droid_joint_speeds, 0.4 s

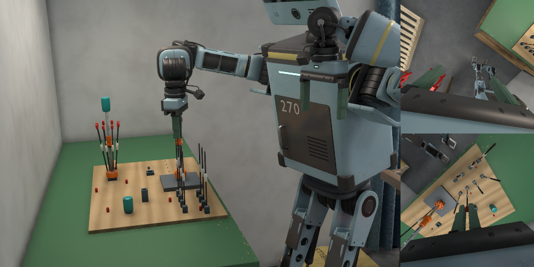R joints 116 33 -101 96 -77 86 106, 472 -151 242, 0 0 -100, 70 71 0, 8. L joints 130 69 -86 120 116 -111 56, 322 333 378, 0 0 -100, 0 -100 0, 110. Torso joints 506. Base. Camera 1141 1167 625, -48 -84 -25, -86 50 -4

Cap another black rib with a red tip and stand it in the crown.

[0.13, 0.39, 0.06, 0.49, 0.00, 0.06, -0.06, 1.00, 0.00, 0.00, 0.00, 0.00, 0.00, 0.00, 0.00, 0.00, 0.000, 0.000, 0.000, 0.000]
